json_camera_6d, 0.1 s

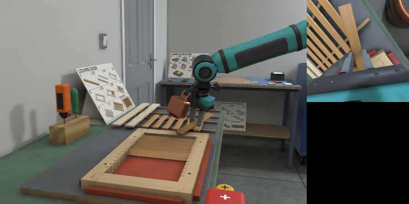R 167 77 1167, -7 89 46, 72 36 -59, 25. Camera 387, 0 -98 -20
{"arm": {"position": [0.167, 0.077, 1.167], "rotation": [0.687, -0.292, 0.666, 0.724, 0.359, -0.589], "gripper": 0.025}}

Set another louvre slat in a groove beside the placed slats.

{"arm": {"position": [0.135, 0.084, 1.120], "rotation": [0.818, -0.278, 0.504, 0.572, 0.487, -0.660], "gripper": 0.000}}
